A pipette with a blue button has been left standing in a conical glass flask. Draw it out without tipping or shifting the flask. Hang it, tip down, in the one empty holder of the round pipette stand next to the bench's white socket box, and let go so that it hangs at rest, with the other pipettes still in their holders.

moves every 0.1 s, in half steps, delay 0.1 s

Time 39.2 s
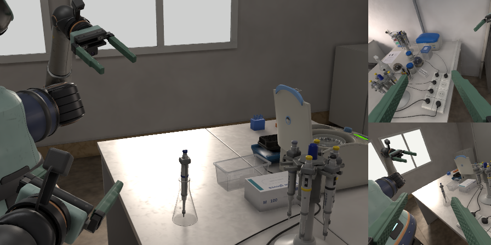C518 R461567396514507599589543484080e397608338 L458547497565541436426517435080e397581570

hold
L504508507502500501500e511508503
L512518520505502505496e529514507
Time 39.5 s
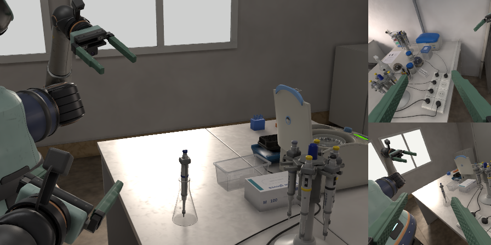C518 R461567396514507599589543484080e397608338 L458548497565541436426517435080e397581570

L520534536509504510500e530520504
L531550552514506513497
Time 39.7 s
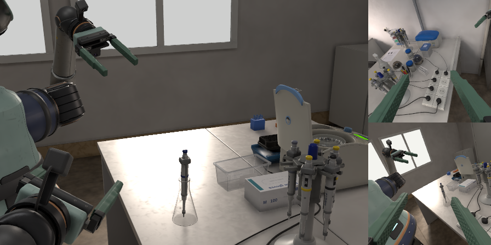C518 R461567396514507599589543484080e397608338 L460550500563544436425516436076e400583571

L536560563516508514500
L538568571519508518497
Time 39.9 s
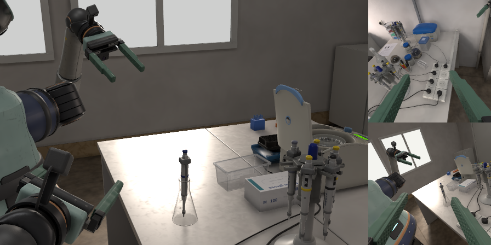C518 R461567396514507599589543484080e397608338 L463556506559551437422516439073e402586571

L541570574522506519500
L541570576522506519497
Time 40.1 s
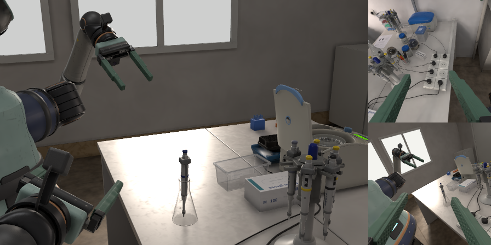C518 R461567396514507599589543484080e397608338 L468564513553559439419515443070e402588571

L540570578522506519500
L540568578521508517496
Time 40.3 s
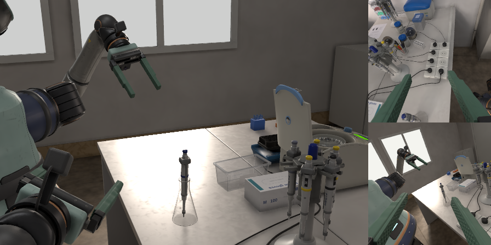C518 R461567396514507599589543484080e397608338 L473573524546569444416513448067e402588571

L541568576521508517500
L541570576522506519497
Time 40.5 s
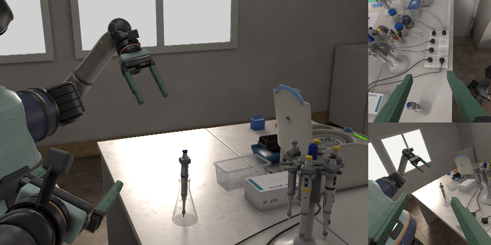C518 R461567396514507599589543484080e397608338 L477579530541574446414512451063e403587571

L541568576524506518500
L542566578524508518497e522456511
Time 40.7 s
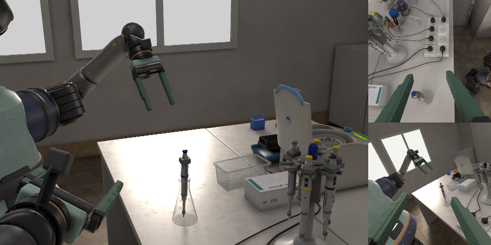C518 R461567396514507599589543484080e397608338 L481586538534581451412509454060e405585572

L541568576521508517500e525456510
L538574571521506517500
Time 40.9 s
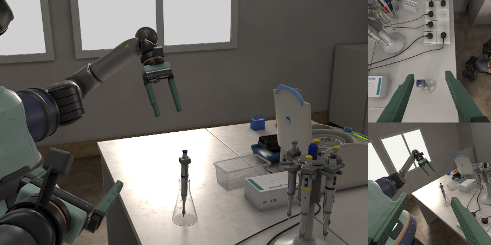C518 R461567396514507599589543484080e397608338 L486594547526587457410506458057e408580573

L534580555521506515500
L525580532518506514500
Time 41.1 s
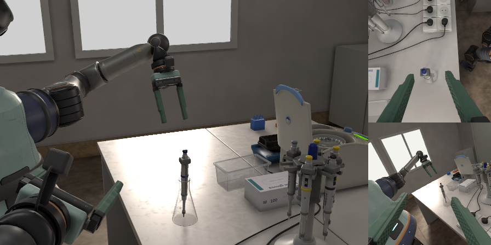C518 R461567396514507599589543484080e397608338 L491605555517592464408502461057e413576574

L516568514515504510500
L511548501510502506500
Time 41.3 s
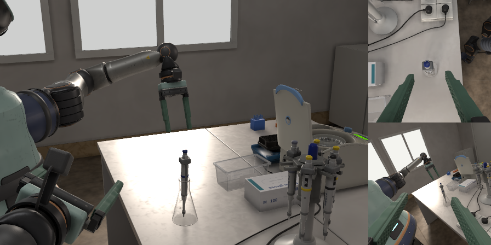C518 R461567396514507599589543484080e397608338 L492611557513594468407501463057e414575575

L503528497
hold
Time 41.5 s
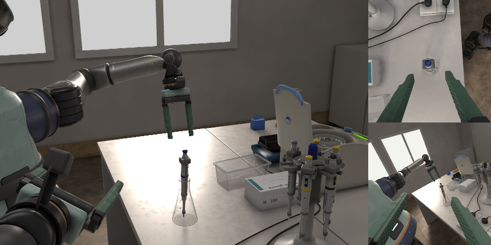C518 R461567396514507599589543484080e397608338 L493616556511595471407500464057e415574575

L500500500
hold
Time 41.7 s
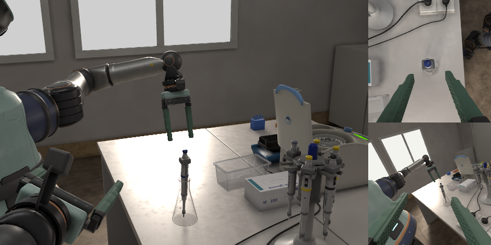C518 R461567396514507599589543484080e397608338 L493617556512595471407500464057e415574575

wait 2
L503512495501500502497
L508528490502502501493
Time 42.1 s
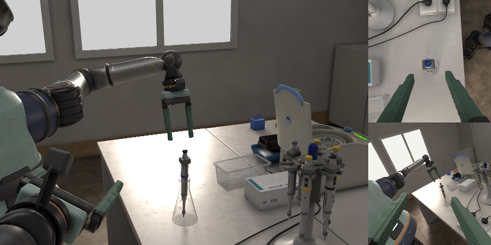C518 R461567396514507599589543484080e397608338 L493617556512595471407500463057e416574575

L510542485502502501500e508508500
L510546485502502501496
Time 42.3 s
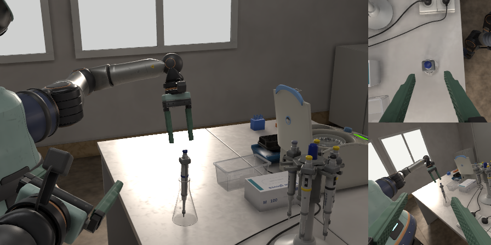C518 R461567396514507599589543484080e397608338 L494620555511595472407500464050e416575575

L508544485
L505538488
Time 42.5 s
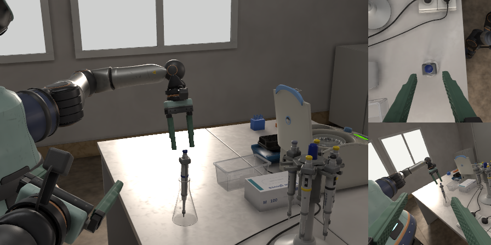C518 R461567396514507599589543484080e397608338 L495624553510596472406500465046e417575575

L504530491
L502524493
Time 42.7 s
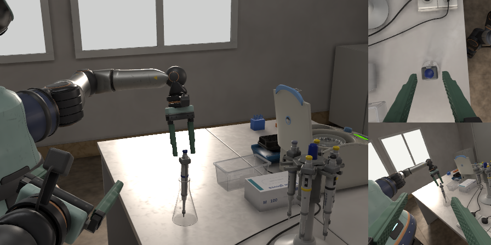C518 R461567396514507599589543484080e397608338 L495629552510596473406500465046e418575575

hold
L500504500500500500497
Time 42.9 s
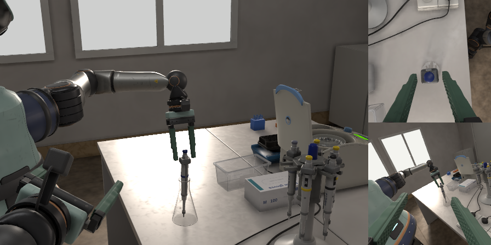C518 R461567396514507599589543484080e397608338 L496632551510596473406500465046e418575575

L500500500
L500500500500500500474
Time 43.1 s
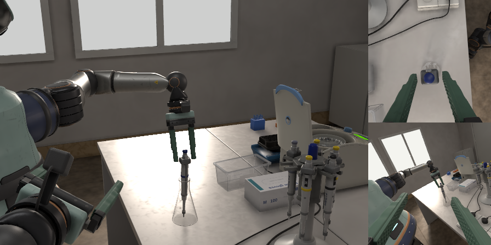C518 R461567396514507599589543484080e397608338 L496632551510596473406500465043e418575575

hold
hold
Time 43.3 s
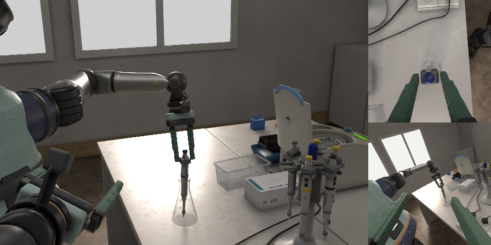C518 R461567396514507599589543484080e397608338 L496632551510596473406500465034e418575575

hold
hold
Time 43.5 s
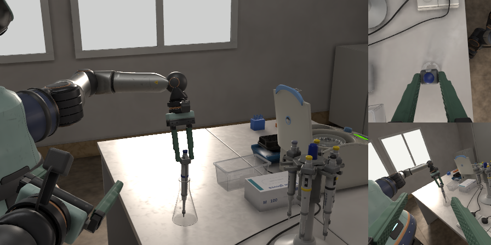C518 R461567396514507599589543484080e397608338 L496632551510596473406500465032e418575575

hold
L501486502496500499500
L499470504493500496500
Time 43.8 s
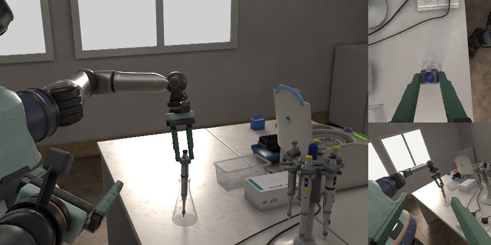C518 R461567396514507599589543484080e397608338 L496632551510596472406500465032e418575575

L498456507488500495500e489510499
L496444507488500495500e496508499
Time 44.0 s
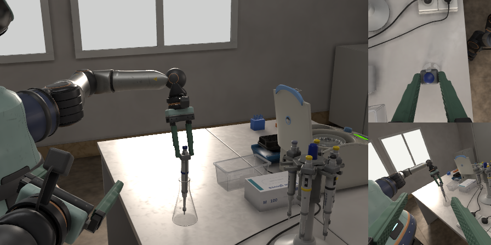C518 R461567396514507599589543484080e397608338 L496628552512594469406500465032e417575575

L498432507491498498500e500502500
L499422502496496499500e504494501
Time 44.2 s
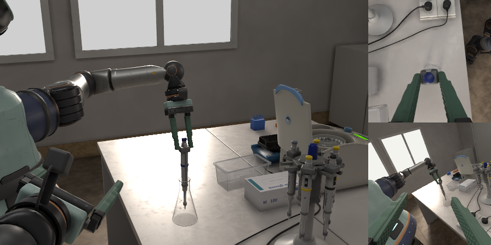C518 R461567396514507599589543484080e397608338 L495619553513593465407500464032e416576575

L500412500498486501500e511492501
L500406500500474500500e511488501
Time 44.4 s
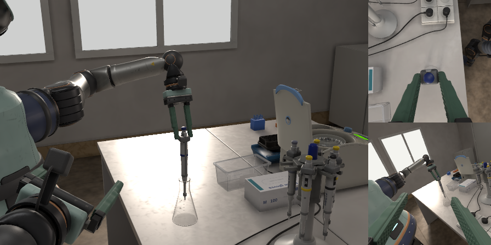C518 R461567396514507599589543484080e397608338 L495612553514592464407500462032e417576575

L503406497500468500500e509476502
Re498498501 L508410492500466500500e511468501
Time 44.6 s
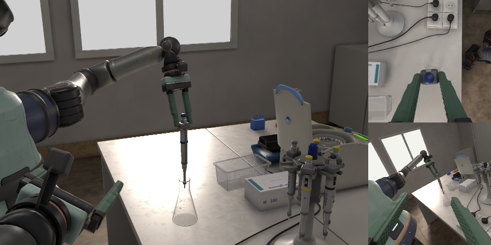C518 R461567396514507599589543484080e397608338 L496599553519592467414500449032e418573575

L518428483500464500500
L530452473500464500500
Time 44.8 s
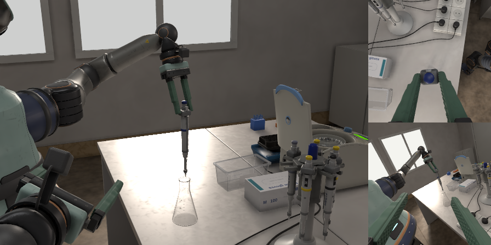C518 R461567396514507599589543484080e397608338 L497592552522592469420500441032e419571575

L545476461500466500500
L557498449500466500500
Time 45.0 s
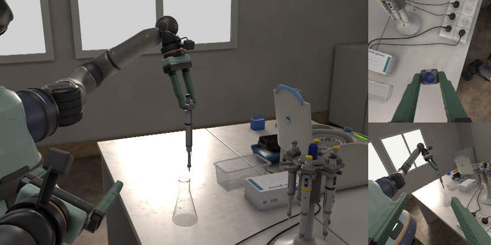C518 R461567396514507599589543484080e397608338 L500588549526592473428500430032e422569575

L565516441500466500500
L566526439500466500500
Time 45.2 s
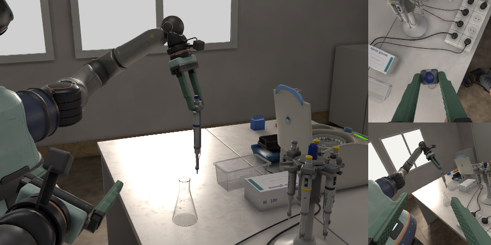C518 R461567396514507599589543484080e397608338 L507589542529593476438500422032e427568575

L566530439499466498500
L568532438499468498500
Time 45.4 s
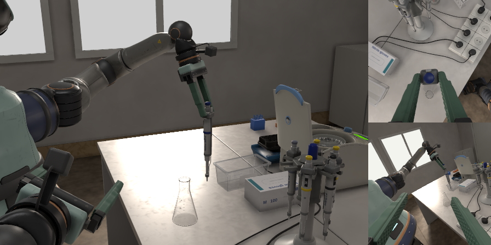C518 R461567396514507599589543484080e397608338 L514592535532593480448500415032e433567574

L568532436500468500500
L568530438500466500500
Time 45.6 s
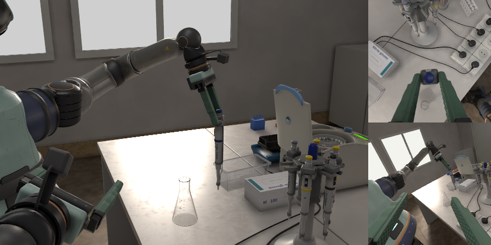C518 R461567396514507599589543484080e397608338 L522596528534593484459500409032e441567572

L568530438500466500500
L567530440500468500500
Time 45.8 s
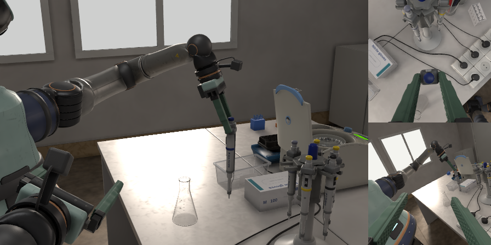C518 R461567396514507599589543484080e397608338 L529599521536593489470500404032e450568568

L569532442499466498500
L571534448501466498500e576518444
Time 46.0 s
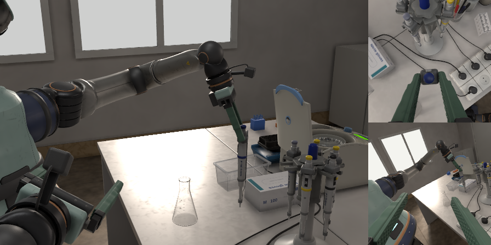C518 R461567396514507599589543484080e397608338 L538603513538593494486500401032e464572560

L570534460502470499500e564512445
L565530474499472498500
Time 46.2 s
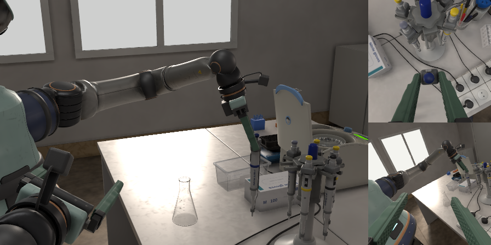C518 R461567396514507599589543484080e397608338 L544606509538593498495500400032e468573557

L551524488499478498500
L532516497499486498500
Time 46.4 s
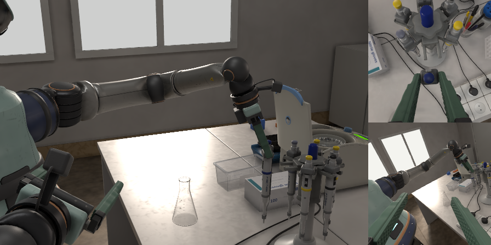C518 R461567396514507599589543484080e397608338 L551610506538592502505500400032e474574551

L515506502
hold
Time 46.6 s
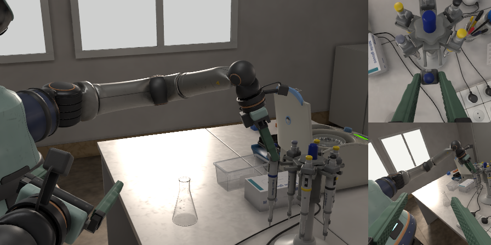C518 R461567396514507599589543484080e397608338 L554611506539592503509500400032e477575548

L500500500
hold
L499500498
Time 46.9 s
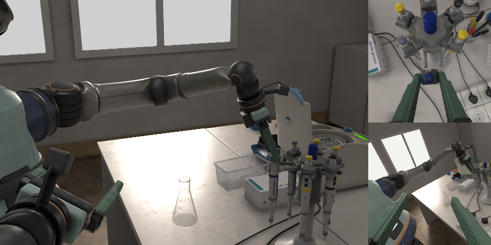C518 R461567396514507599589543484080e397608338 L554611507539592503509500400032e477575548

L500498494501500502500
L503496489501502502500
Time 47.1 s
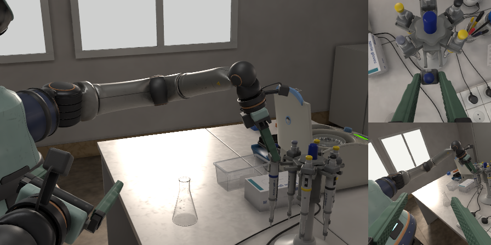C518 R461567396514507599589543484080e397608338 L554611506539592503509500400032e477575548

L506498490
L507498494
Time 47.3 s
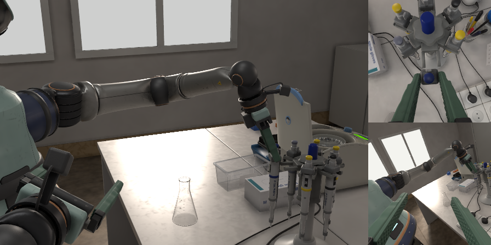C518 R461567396514507599589543484080e397608338 L555611505538592503508500400032e478575547

L518500497
L529502500
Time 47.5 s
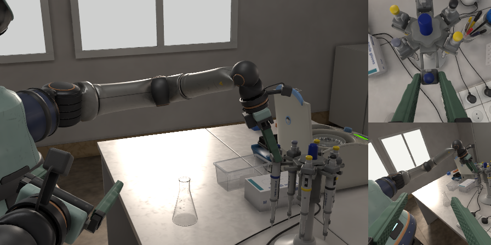C518 R461567396514507599589543484080e397608338 L556611504538592503508500400032e479575545

L532502504
L528500503500500500500
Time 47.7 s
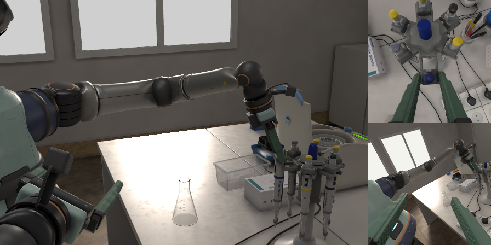C518 R461567396514507599589543484080e397608338 L559611505538593503508500400032e481575543

L521502501
L515504500
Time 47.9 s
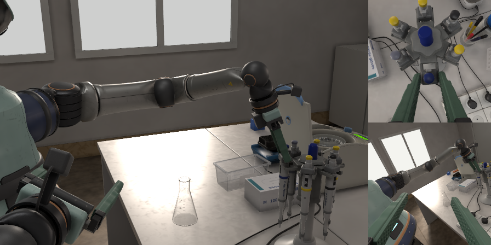C518 R461567396514507599589543484080e397608338 L562611505538593503508500400032e482575542

L507508502
L502510501
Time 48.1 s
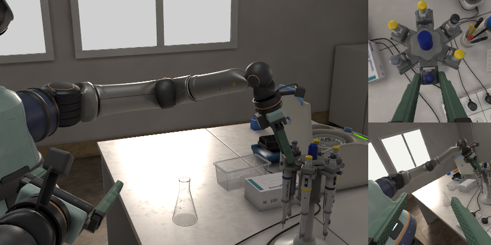C518 R461567396514507599589543484080e397608338 L563612505538593503508500400032e482575541

L500510500
L500508500
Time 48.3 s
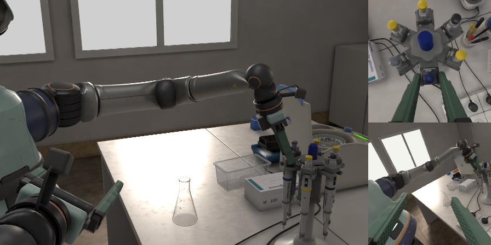C518 R461567396514507599589543484080e397608338 L564613505538593503508500400032e482576541

L500506500
hold
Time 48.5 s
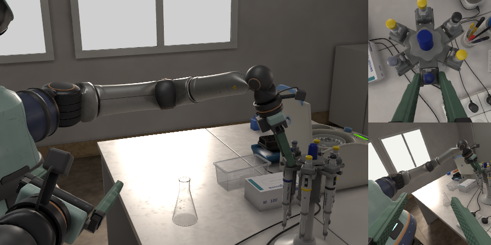C518 R461567396514507599589543484080e397608338 L564614505538592503508500400032e482576541

hold
L500504500501500502514
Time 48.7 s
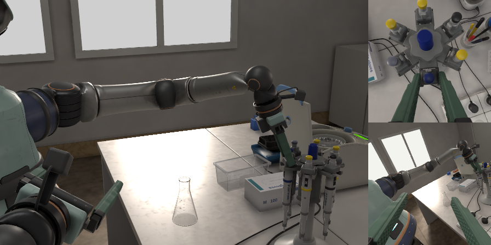C518 R461567396514507599589542484080e397608338 L564614505538592503508500400032e482576541

hold
hold
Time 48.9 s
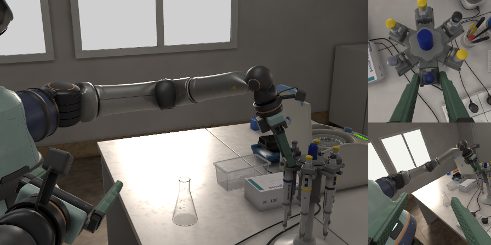C518 R461567396514507599589543484080e397608338 L564614505538593503508500400040e482576541

hold
L498496501500500500504
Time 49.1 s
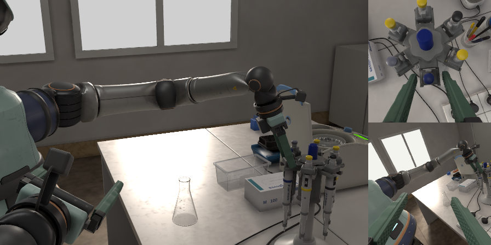C518 R461567396514507599589543484080e397608338 L564615505537593503508500400046e482576541

L496486499
L489472499498500501508
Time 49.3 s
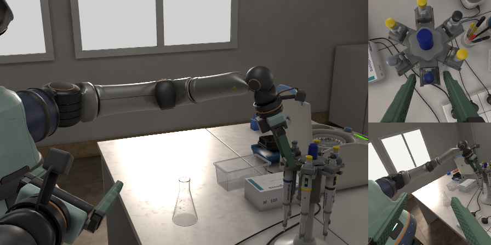C518 R461567396514507599589543484080e397608338 L563614505537593503508500400050e482576541

L479452498
L468438498500500500511
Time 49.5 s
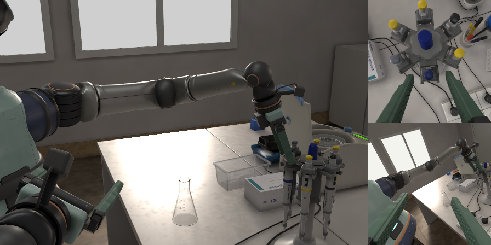C518 R461567396514507599589543484080e397608338 L562610505537593503508500400058e482575541

L455432496
L445432494500500500510
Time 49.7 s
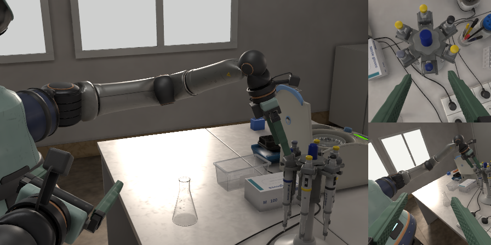C518 R461567396514507599589543484080e397608338 L556601504538593503508500400069e481572543

L443440495
L445452496501500502503
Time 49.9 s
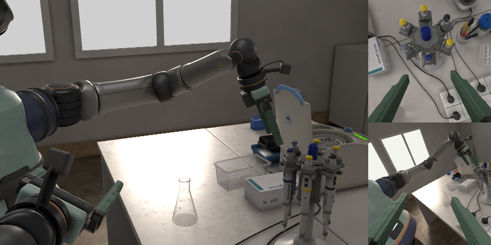C518 R461567396514507599589543484080e397608338 L550594504538592503508500400077e479571545

L458468497
L472480497
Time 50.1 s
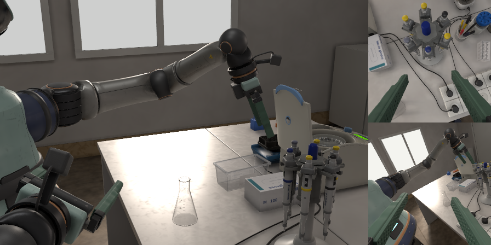C518 R461567396514507599589543484080e397608338 L545590503538593503508500400080e478570546

L487490499
hold
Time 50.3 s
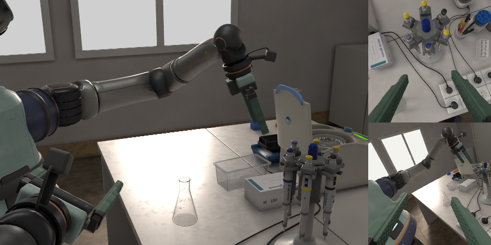C518 R461567396514507599589543484080e397608338 L543589503537593503508500400080e478569547

hold
hold
